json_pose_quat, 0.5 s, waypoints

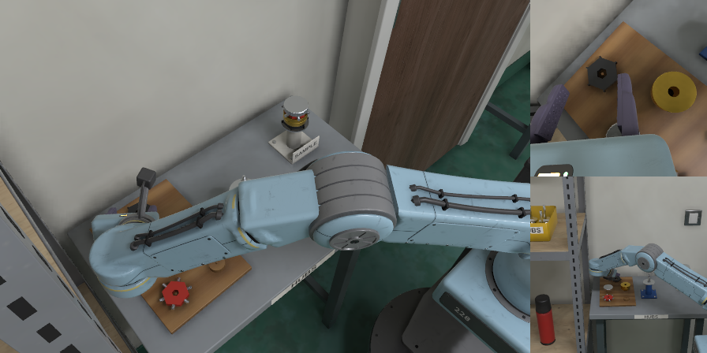R 504 -531 79, -49 -64 -59, -80 61 0, 60. Camera 650 -51 805, -39 -45 -80, -75 66 0
{"arm": {"position": [0.504, -0.531, 0.079], "rotation": [0.404, 0.396, -0.800, 0.201], "gripper": 0.060}}

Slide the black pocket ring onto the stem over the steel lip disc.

{"arm": {"position": [0.492, -0.560, 0.035], "rotation": [0.403, 0.397, -0.799, 0.202]}}
